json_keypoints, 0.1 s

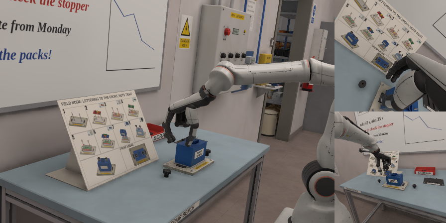R 550 159 127, 0 -1 -100, 100 0 0, 49, tips 21 30 177, 34 100 178, 9 101 178, -14 57 94, -30 56 85. Base. Camera -67 1358 513, 48 -85 -21, -85 -51 10
{"arm": {"points": [549.3, 160.1, 247.3, 514.8, 158.6, 127.2, 584.2, 158.6, 127.3], "thumb": [21.4, 29.9, 176.9], "index": [33.7, 100.4, 178.0], "middle": [9.2, 101.0, 177.9], "ring": [-14.0, 57.1, 93.6], "little": [-30.0, 55.5, 84.5]}, "base": [0.0, 0.0, 0.000]}

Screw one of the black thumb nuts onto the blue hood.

{"arm": {"points": [549.5, 193.1, 223.7, 521.1, 192.6, 103.6, 578.6, 192.8, 103.8], "thumb": [21.9, 42.1, 174.0], "index": [33.2, 92.5, 176.5], "middle": [8.7, 92.7, 175.4], "ring": [-14.0, 57.1, 92.2], "little": [-30.0, 55.5, 83.9]}}
